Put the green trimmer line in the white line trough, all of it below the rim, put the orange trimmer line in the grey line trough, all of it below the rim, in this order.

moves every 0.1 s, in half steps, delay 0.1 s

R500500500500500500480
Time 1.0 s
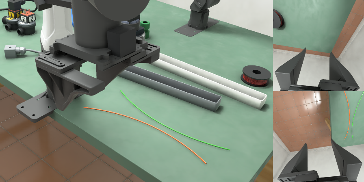C534 R486571354501600499565500576075 L625580472500600499564501577075

R505502505
R512504514498500500500
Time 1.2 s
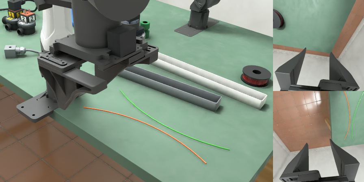C534 R486571354501600499565500576055 L625580472500600499564501577075

R526508530
R542512544498502500480
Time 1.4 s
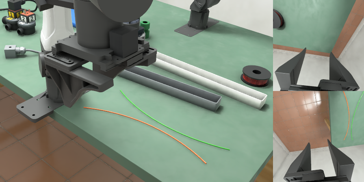C534 R486572355501600500564500577055 L625580472500600499564501577075

R562520563500504500500
R578532578
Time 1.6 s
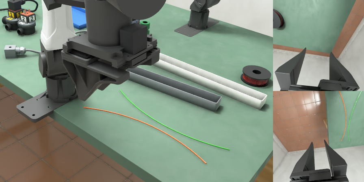C534 R491573360501600500562499578035 L625580472500600499564501577075

R588542588
R594552590496512499480
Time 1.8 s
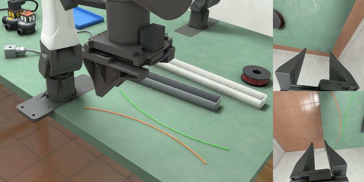C534 R497576367500600502561499579035 L625580472500600499564501577075

R595562586
R595570582
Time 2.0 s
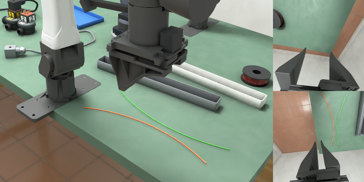C534 R503580375499600503560499580015 L625580472500600499564501577075

R594580576
R593594568
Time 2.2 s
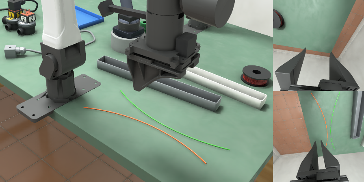C534 R509585382498600503560499580015 L625580472500600499564501577075

R581602552495516495500
R566602534
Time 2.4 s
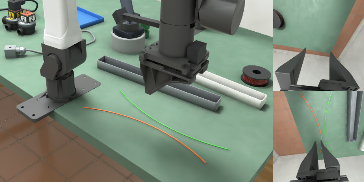C534 R513591387497600503561500579015 L625580472500600499564501577075

R550588515
R540566504
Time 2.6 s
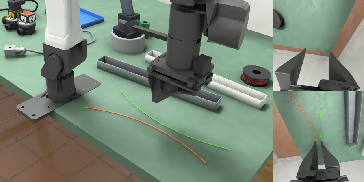C534 R517600390496600503563500577015 L625580472500600499564501577075

R531544496
hold
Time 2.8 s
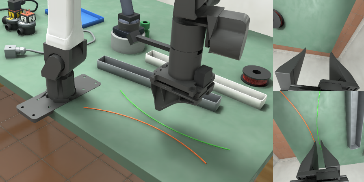C534 R519604391498600502564500577015 L625580472500600499564501577075

hold
R511506495
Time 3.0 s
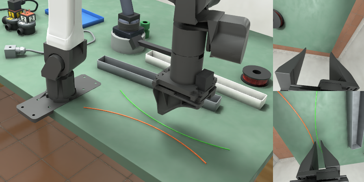C534 R520605390500600501565499576015 L625580472500600499564501577075

hold
R501512496498502502500
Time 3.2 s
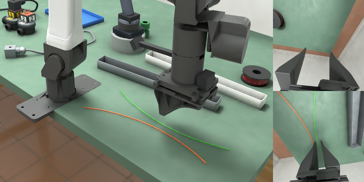C534 R521605390500600501565499576015 L625580472500600499564501577075

R493524493499504506500
R491536491501506508500
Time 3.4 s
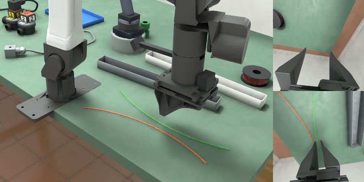C534 R520606390499600501565500576015 L625580472500600499564501577075

R493542491501506510500
R497540492499506508500
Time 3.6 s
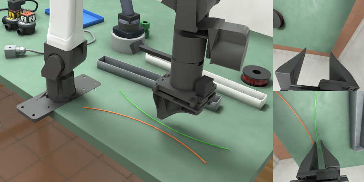C534 R519608390497600502566500575015 L625580472500600499564501577075

R503534492
R505526495
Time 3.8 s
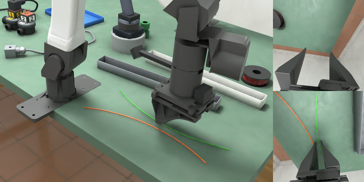C534 R519611390494600503567502575015 L625580472500600499564501577075

hold
R505514495498502500491
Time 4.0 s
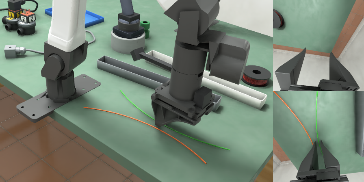C534 R519612390494600503567502575015 L625580472500600499564501577075

hold
hold
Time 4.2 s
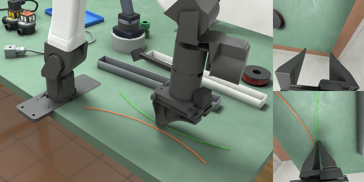C534 R518612389493600502567503575003 L625580472500600499564501577075

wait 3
R507508497
R506498499
R506482499
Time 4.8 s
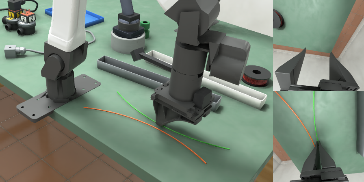C534 R518612389493600503567503574003 L625580472500600499564501577075

R506464501
R509436505
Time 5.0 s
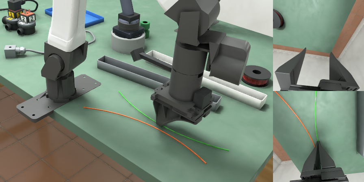C534 R519612389493600502567503575002 L625580472500600499564501577075

R512414518500502500500
R520404543
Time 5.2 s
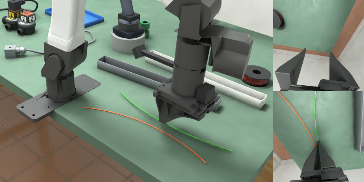C534 R521607389496600501566502575002 L625580472500600499564501577075

R528402573503502507500
R533418604505502509500
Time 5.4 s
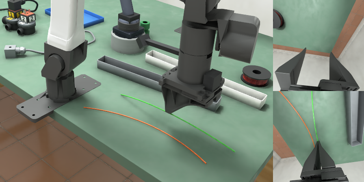C534 R523601390498600500566501575002 L625580472500600499564501577075

R539436623505504511500
R546460632505504511500
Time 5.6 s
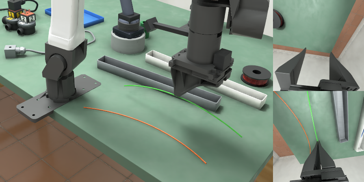C534 R528593398499600500563501577002 L625580472500600499564501577075

R556480633
R562494630503508508500
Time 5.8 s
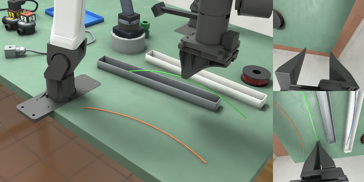C534 R533590408497600501561501579002 L625580472500600499564501577075

R567506627501508506500
R560516614
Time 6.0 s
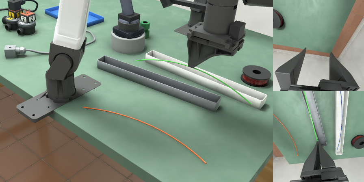C534 R538590417496600501561502580002 L625580472500600499564501577075

R550524598
R534526572
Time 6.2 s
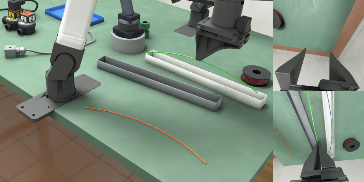C534 R543591426495600501560502580002 L625580472500600499564501577075

R523524550
R514516530
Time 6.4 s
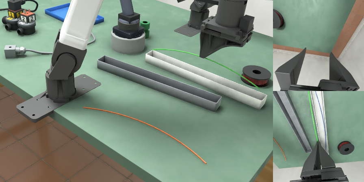C534 R545592430494600501561503579002 L625580472500600499564501577075

hold
hold
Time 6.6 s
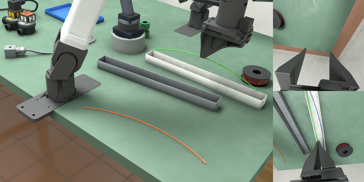C534 R546594433493600501562504578002 L625580472500600499564501577075

R505502505502504498500
R505502505
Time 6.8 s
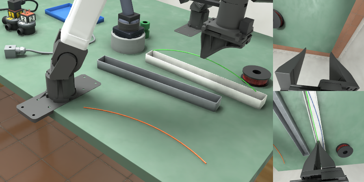C534 R546594434493600501563504578002 L625580472500600499564501577075

R506506503
R506522499500502498500
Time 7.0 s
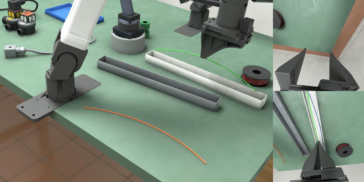C534 R546594434494600501563503578002 L625580472500600499564501577075

R507540493498500498500
R510550497
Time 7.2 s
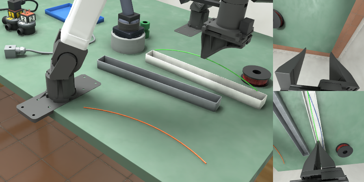C534 R546595433494600501563504577002 L625580472500600499564501577075

R516552502498500498500
R516548502
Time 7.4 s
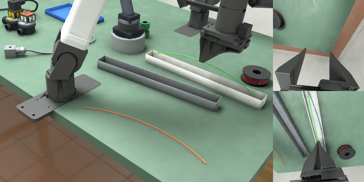C534 R546599433492600500563505577002 L625580472500600499564501577075

R510544497
R503540494
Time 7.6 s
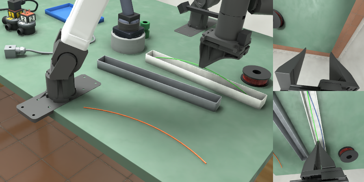C534 R547602433492600500563505578002 L625580472500600499564501577075

R501540494499500496500
R507538497
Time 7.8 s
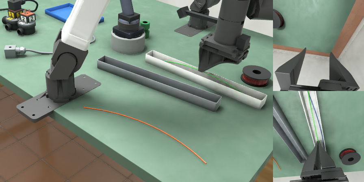C534 R546605433492600500563505577002 L625580472500600499564501577075

R510534497
R514526500
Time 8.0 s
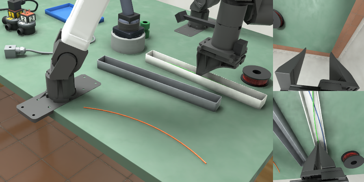C534 R545608433492600500563505577002 L625580472500600499564501577075

hold
hold
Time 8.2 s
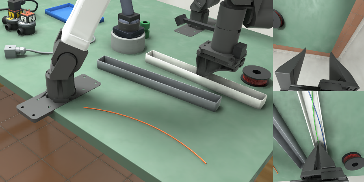C534 R546609433493600500563504577002 L625580472500600499564501577075

R507506497
hold
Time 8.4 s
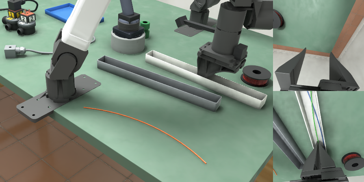C534 R547610433494600500563504577002 L625580472500600499564501577075

R503504496498500500507
hold
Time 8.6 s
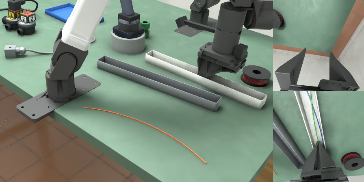C534 R547610433494600500563504577002 L625580472500600499564501577075

hold
hold
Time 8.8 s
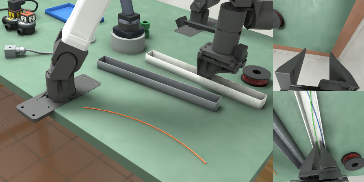C534 R547610433494600500563504577009 L625580472500600499564501577075

R502500498
R502484498
R500464498
